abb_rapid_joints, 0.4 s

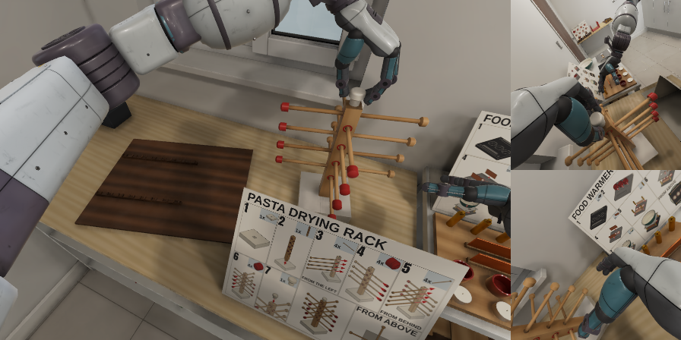R joints 69 81 -68 127 31 -32 151, 655 -282 237, 45 81 -38, 67 -58 -46, 119, tips 22 -13 152, 30 130 154, 6 130 155. L joints 105 27 -68 87 104 -77 -33, 727 -50 397, -2 0 -100, 3 100 0, 30, tips 21 -33 153, 34 -84 155, 9 -82 154. Torso joints 483. Base. Head 17 48. Camera 190 23 686, 64 19 -74, 29 -96 0
T_ROB_R: MoveAbsJ [69.5,81.3,-68.3,126.7,31.3,-31.6,151.2], vmax, fine, tool0;
T_ROB_R: g_MoveTo 119.0;
T_ROB_R: Set_thumb [21.7,-13.4,151.6];
T_ROB_R: Set_index [29.8,129.7,153.5];
T_ROB_R: Set_middle [6.0,130.1,154.7];
T_ROB_L: MoveAbsJ [105.4,27.3,-68.4,87.0,103.5,-77.2,-33.2], vmax, fine, tool0;
T_ROB_L: g_MoveTo 29.7;
T_ROB_L: Set_thumb [21.4,-32.9,153.1];
T_ROB_L: Set_index [34.0,-84.5,154.7];
T_ROB_L: Set_middle [9.3,-81.5,153.8];
Set_torso [483.5];
Set_base [0.0,0.0,0.0];
Set_head [16.7,47.8];

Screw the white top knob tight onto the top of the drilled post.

T_ROB_R: MoveAbsJ [69.4,81.3,-68.3,126.7,31.2,-31.8,151.3], vmax, fine, tool0;
T_ROB_R: g_MoveTo 118.4;
T_ROB_R: Set_thumb [22.0,-13.5,151.7];
T_ROB_R: Set_index [29.7,129.9,153.8];
T_ROB_R: Set_middle [6.1,129.7,154.5];
T_ROB_L: MoveAbsJ [109.7,33.5,-75.7,102.1,80.4,-66.4,16.9], vmax, fine, tool0;
T_ROB_L: g_MoveTo 30.1;
T_ROB_L: Set_thumb [21.4,-31.8,153.2];
T_ROB_L: Set_index [34.0,-84.7,154.7];
T_ROB_L: Set_middle [9.3,-82.6,153.8];
Set_base [-0.1,0.0,0.0];
